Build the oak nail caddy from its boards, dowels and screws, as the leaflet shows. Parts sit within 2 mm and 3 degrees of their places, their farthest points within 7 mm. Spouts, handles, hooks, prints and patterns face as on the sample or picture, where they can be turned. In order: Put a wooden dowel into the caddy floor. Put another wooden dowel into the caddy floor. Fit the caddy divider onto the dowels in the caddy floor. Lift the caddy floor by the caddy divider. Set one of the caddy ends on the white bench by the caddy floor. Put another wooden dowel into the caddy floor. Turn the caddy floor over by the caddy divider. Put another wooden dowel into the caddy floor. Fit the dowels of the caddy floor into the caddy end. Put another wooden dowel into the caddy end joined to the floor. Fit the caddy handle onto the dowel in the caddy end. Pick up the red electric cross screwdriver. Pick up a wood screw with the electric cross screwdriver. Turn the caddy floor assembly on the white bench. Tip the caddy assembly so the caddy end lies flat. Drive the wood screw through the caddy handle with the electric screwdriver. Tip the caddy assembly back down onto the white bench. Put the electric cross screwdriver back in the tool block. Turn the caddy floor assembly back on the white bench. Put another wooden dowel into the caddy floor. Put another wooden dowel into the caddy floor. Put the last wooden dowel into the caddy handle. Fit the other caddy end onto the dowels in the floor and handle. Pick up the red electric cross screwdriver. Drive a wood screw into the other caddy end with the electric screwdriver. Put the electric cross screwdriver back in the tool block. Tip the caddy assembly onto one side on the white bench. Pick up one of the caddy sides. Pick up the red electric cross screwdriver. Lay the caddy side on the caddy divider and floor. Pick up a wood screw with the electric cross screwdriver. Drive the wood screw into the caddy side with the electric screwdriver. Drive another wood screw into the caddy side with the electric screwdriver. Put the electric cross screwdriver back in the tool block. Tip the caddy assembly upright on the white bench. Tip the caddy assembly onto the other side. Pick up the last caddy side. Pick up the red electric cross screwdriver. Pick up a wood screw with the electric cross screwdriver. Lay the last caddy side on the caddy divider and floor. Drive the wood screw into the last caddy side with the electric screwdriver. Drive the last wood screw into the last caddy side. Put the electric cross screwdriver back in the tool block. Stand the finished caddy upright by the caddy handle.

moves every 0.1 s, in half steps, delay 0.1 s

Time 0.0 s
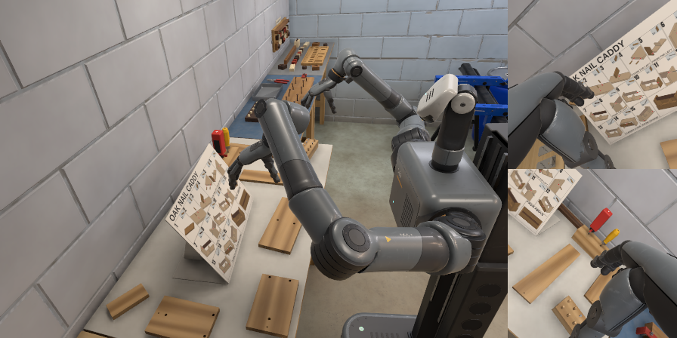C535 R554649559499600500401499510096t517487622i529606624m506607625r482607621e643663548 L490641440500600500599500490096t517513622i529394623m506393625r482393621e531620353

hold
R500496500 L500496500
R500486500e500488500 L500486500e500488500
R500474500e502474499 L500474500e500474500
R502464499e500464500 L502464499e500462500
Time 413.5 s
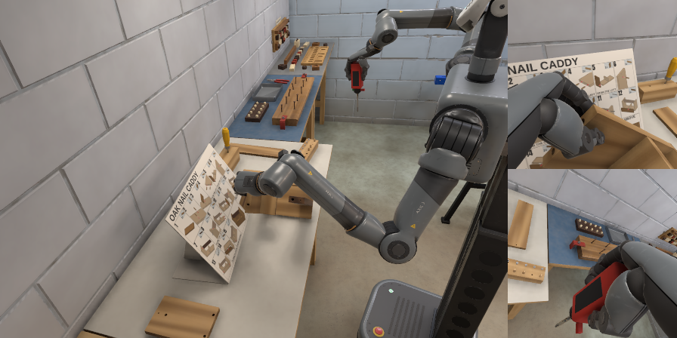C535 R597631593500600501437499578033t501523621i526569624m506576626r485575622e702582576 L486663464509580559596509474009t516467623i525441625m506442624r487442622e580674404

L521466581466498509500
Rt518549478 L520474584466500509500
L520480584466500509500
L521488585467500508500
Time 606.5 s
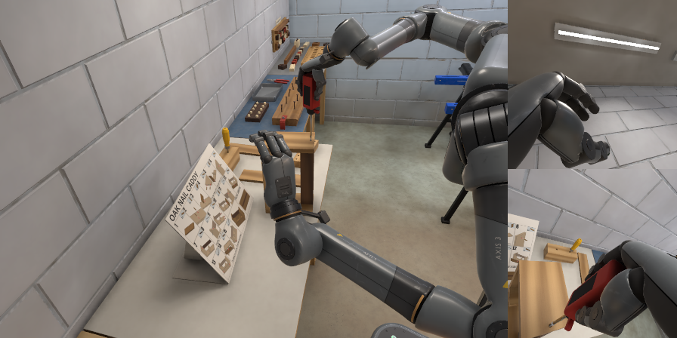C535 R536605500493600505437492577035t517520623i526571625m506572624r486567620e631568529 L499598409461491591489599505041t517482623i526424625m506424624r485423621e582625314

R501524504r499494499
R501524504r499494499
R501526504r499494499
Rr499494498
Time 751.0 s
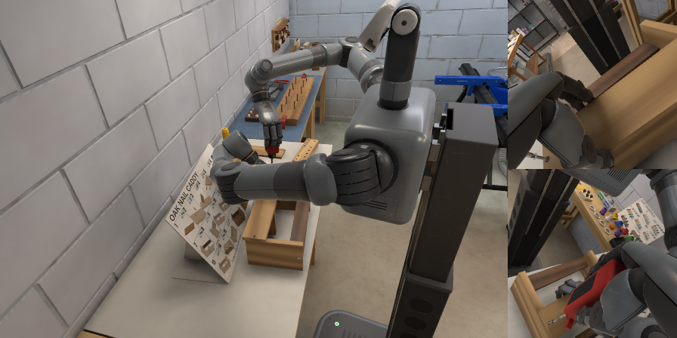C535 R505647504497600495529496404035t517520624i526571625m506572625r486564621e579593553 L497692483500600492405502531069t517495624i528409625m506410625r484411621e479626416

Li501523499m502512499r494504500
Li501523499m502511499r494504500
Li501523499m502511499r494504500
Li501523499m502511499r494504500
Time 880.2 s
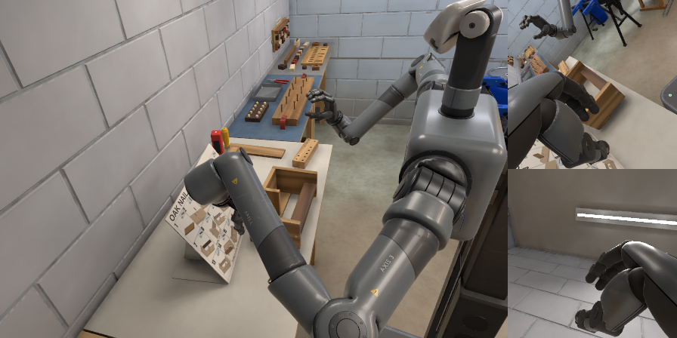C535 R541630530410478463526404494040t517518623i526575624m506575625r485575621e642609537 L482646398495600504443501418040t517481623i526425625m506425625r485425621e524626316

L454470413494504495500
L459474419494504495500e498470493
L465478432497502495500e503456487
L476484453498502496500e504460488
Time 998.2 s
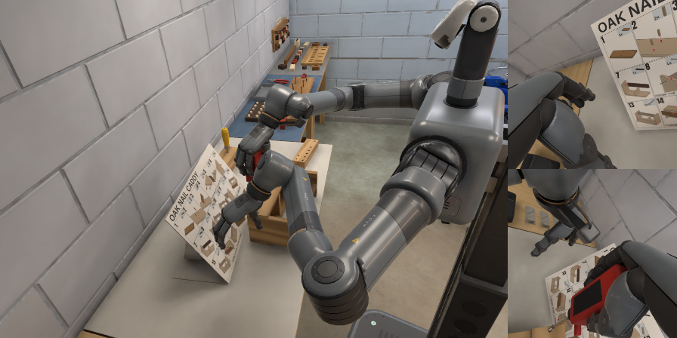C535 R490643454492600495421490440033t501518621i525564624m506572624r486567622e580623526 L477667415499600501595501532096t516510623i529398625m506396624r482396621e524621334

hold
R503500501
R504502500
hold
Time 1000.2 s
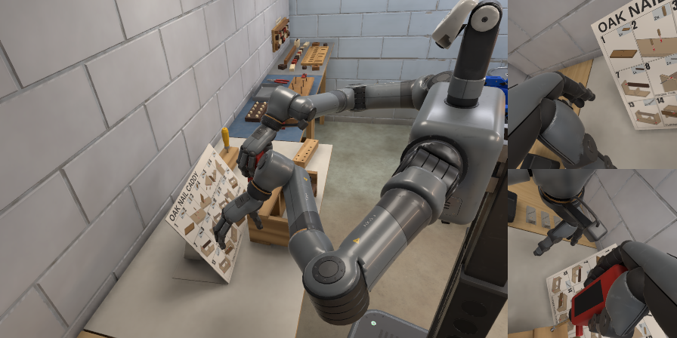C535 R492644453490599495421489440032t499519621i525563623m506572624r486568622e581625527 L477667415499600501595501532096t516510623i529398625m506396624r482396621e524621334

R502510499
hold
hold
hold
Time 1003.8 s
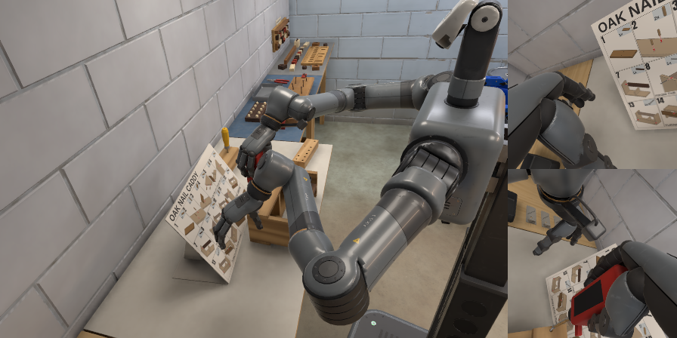C535 R491644454491599495421490440032t500518621i525563623m506572624r486568622e581625527 L477667415499600501595501532096t516510623i529398625m506396624r482396621e524622334

R501498502
hold
hold
R500500500
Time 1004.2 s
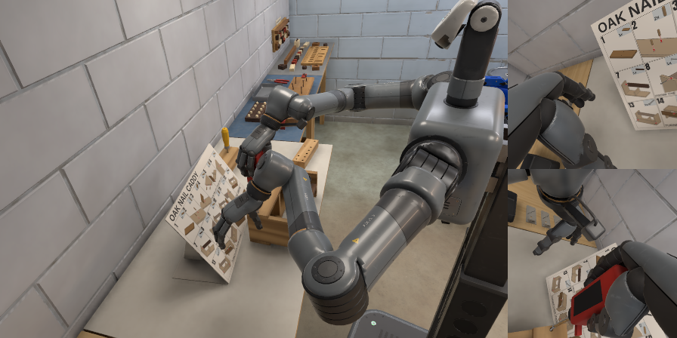C535 R491644454491599495421490440033t500518621i525563623m506572624r486567622e581624527 L477667415499600501595501532096t516510623i529398625m506396624r482396621e524621334

R500502500
R502506499
R501508502
R501510502
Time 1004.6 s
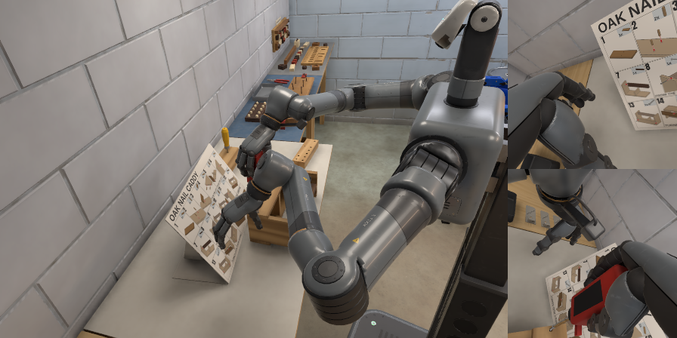C535 R491644454491599495421490440033t500518621i525563623m506572624r486567622e581625527 L477666415499600501595501532096t516510623i529398625m506396624r482396621e524621334

R499510503
R499512503
hold
hold
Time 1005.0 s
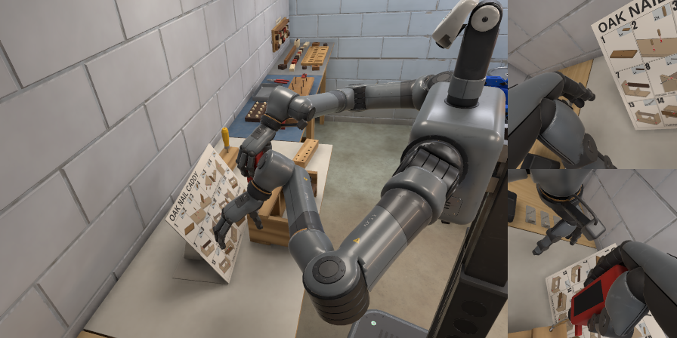C535 R491644454490599495421489440032t499518621i525563623m506572624r486568622e581625527 L477666415499600501595501532096t516510623i529398625m506396624r482396621e524621334

R499512503
hold
R498512504
hold
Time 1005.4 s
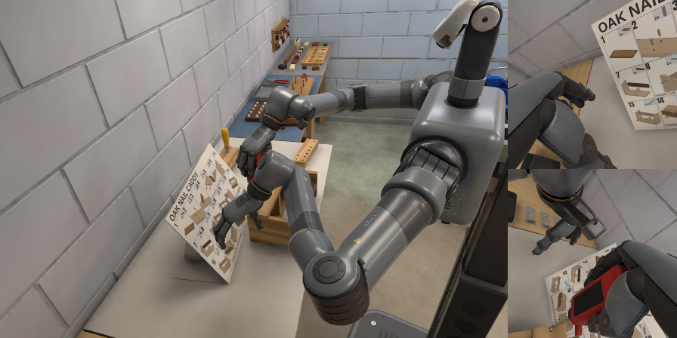C535 R491644454490599495421489440032t499518621i525563623m506572624r486568622e581625527 L477666415499600501595501532096t516510623i529398625m506396624r482396621e524621334

hold
R499514503
hold
hold
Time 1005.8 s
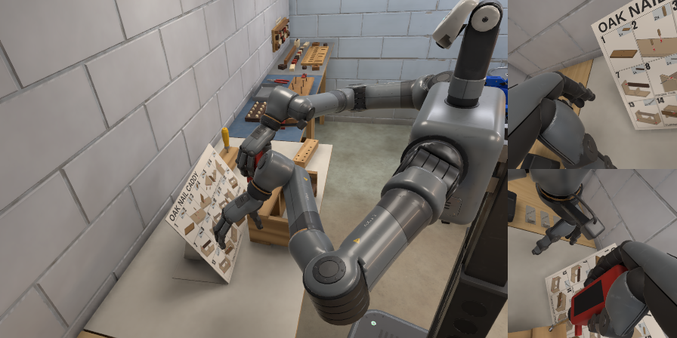C535 R491644454490599495421489440032t499518621i525563623m506572624r486568622e581625527 L477666415499600501595501532096t516510623i529398625m506396624r482396621e524621334

hold
hold
hold
R499510503
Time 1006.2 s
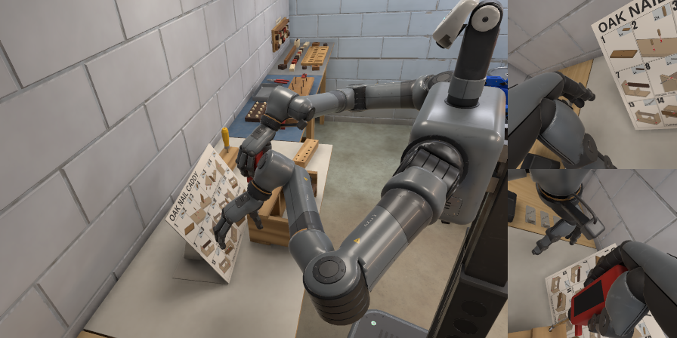C535 R491644454490599495421489440032t499518621i525563623m506572624r486568622e581625527 L477666415499600501595501532096t516510623i529398625m506396624r482396621e524621334

R499504503
R499502503
R500500500
hold
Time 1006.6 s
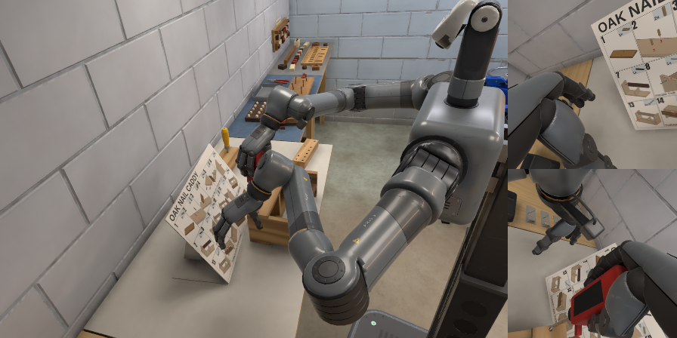C535 R491644454491599495421490440032t500518621i525563623m506572624r486568622e581625527 L477667415499600501595501532096t516510623i529398625m506396624r482396621e524622334

hold
hold
hold
R499504503
R499506503
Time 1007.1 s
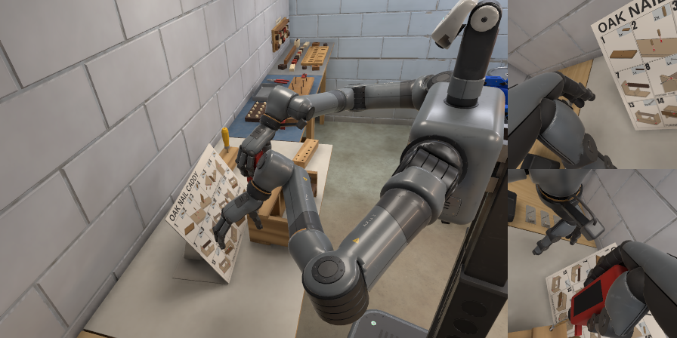C535 R491644454491599495421490440033t500518621i525563623m506572624r486568622e581625527 L477667415499600501595501532096t516510623i529398625m506396624r482396621e524621334

R501508502
R501510502
R499510503
hold
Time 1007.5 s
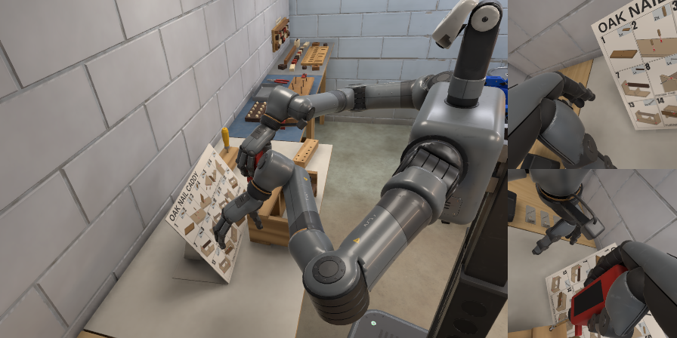C535 R491644454491599495421489440032t499518621i525563623m506572624r486568622e581625527 L477666415499600501595501532096t516510623i529398625m506396624r482396621e524621334

R497512502
hold
hold
R499512503
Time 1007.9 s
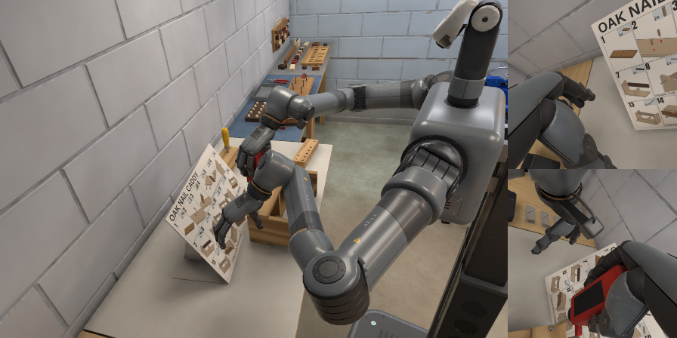C535 R491644454491599495421490440032t499518621i525563623m506572624r486568622e581625527 L477666415499600501595501532096t516510623i529398625m506396624r482396621e524621334

hold
hold
Rt521552479i498475488r501491497
R498514504
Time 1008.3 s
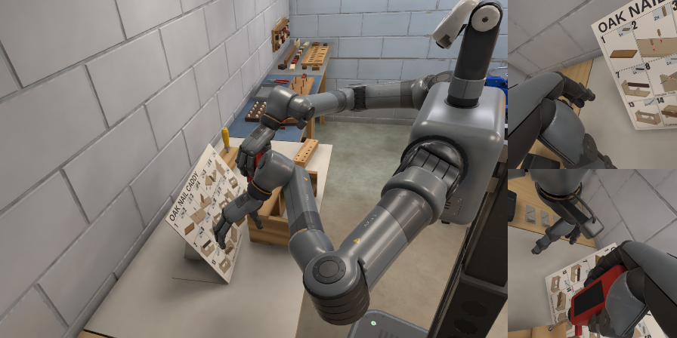C535 R491644454491599495421490440032t499518621i525563623m506572624r486568622e581625527 L477666415499600501595501532096t516510623i529398625m506396624r482396621e524621334

hold
hold
Rt519553478r501493498
hold
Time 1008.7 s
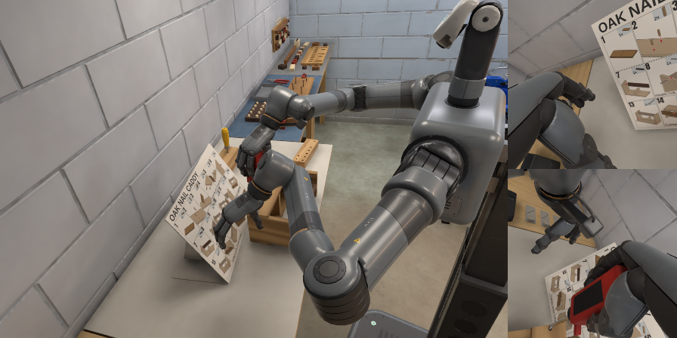C535 R491644454490599495421489440033t501518621i525563623m506572624r486567622e581625527 L477666415499600501595501532096t516510623i529398625m506396624r482396621e524621334

hold
R499510503
R501506502
R500502500
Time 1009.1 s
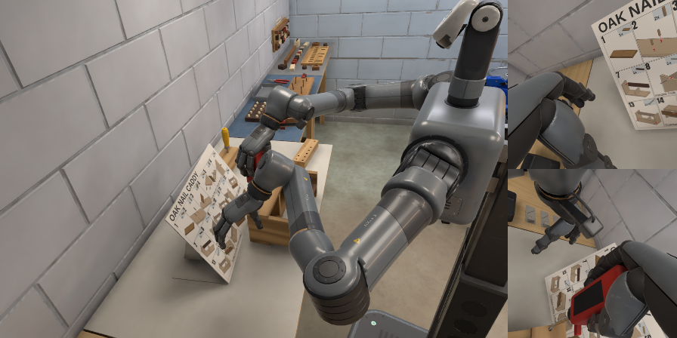C535 R491644454491599495421489440033t500518621i525563623m506572624r486567622e581625527 L477666415499600501595501532096t516510623i529398625m506396624r482396621e524621334

R498500501
hold
hold
R502500499
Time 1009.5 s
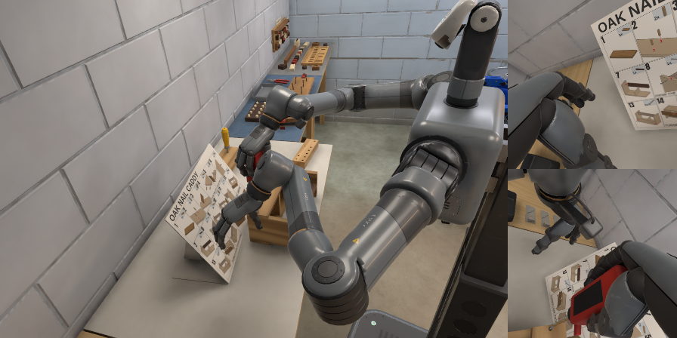C535 R491644455491599495421490440033t501518621i525563623m506572624r486567622e581625527 L477667415499600501595501532096t516510623i529398625m506396624r482396621e524621334

hold
R500500500
hold
R499500503
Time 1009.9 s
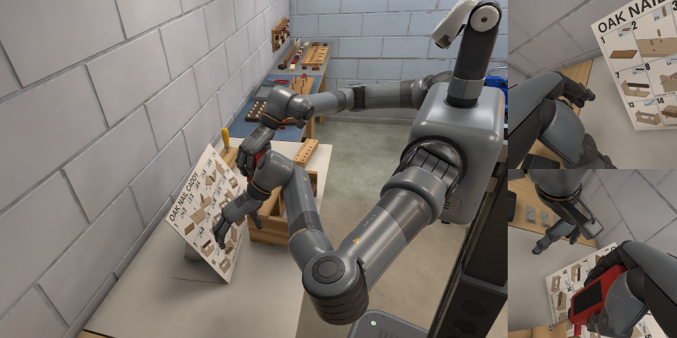C535 R491644454491600495421490440033t501518621i525564623m506572624r486567622e581624527 L477667415499600501595501532096t516510623i529398625m506396624r482396621e524621334

hold
R498502504
R498502504
R498502504t517553478
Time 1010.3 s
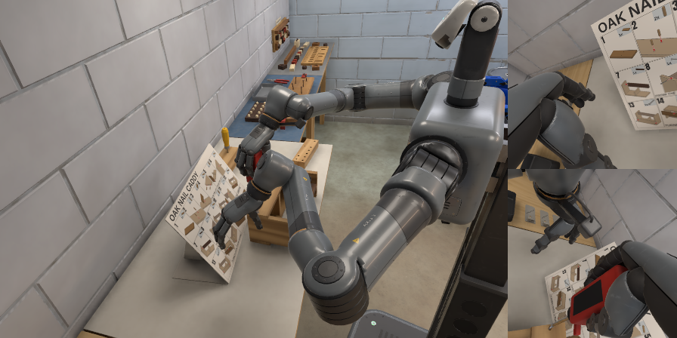C535 R490644455491599495421490440033t501518621i525564623m506572624r486567622e581624527 L477667415499600501595501532096t516510623i529398625m506396624r482396621e524621334

hold
R499504503
hold
hold
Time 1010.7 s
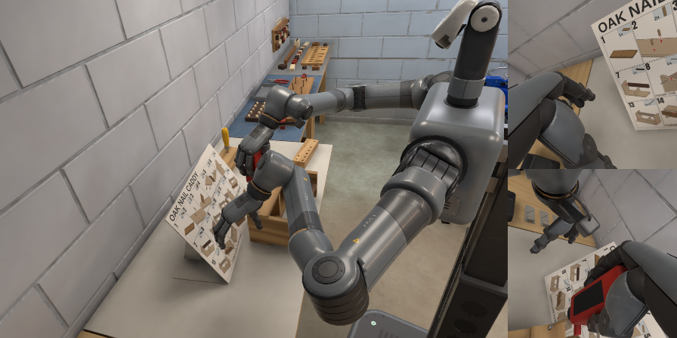C535 R490644455491599495421490440033t500518621i525563623m506572624r486568622e581625527 L477667415499600501595501532096t516510623i529398625m506396624r482396621e524621334

R499506503
hold
hold
hold
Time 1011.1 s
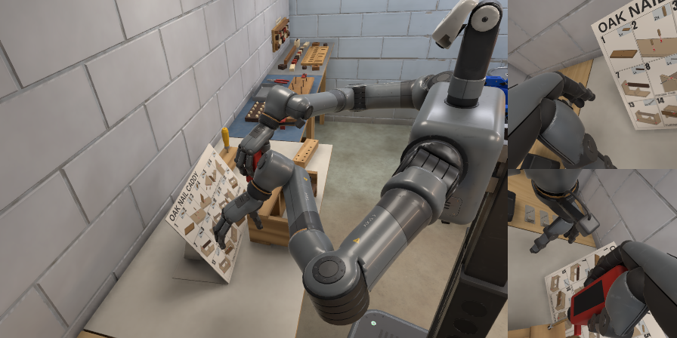C535 R490644455491599495421490440032t499518621i525563623m506572624r486568622e581625527 L477666415499600501595501532096t516510623i529398625m506396624r482396621e524621334

hold
hold
hold
hold
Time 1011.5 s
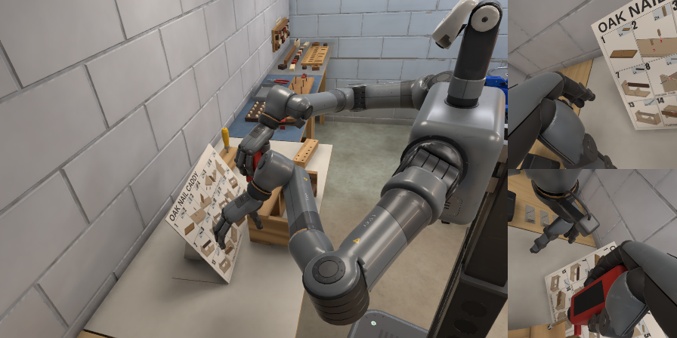C535 R490644455491599495421490440032t499518621i525563623m506572624r486568622e581625527 L477667415499600501595501532096t516510623i529398625m506396624r482396621e524621334

hold
hold
hold
hold
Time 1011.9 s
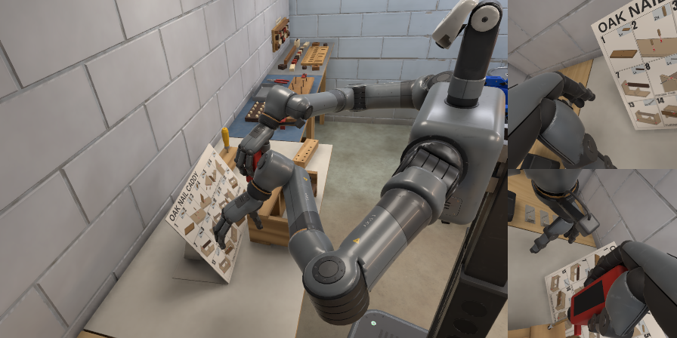C535 R490644455491599495421490440032t499518621i525563623m506572624r486568622e581625527 L477666415499600501595501532096t516510623i529398625m506396624r482396621e524621334

hold
hold
hold
hold
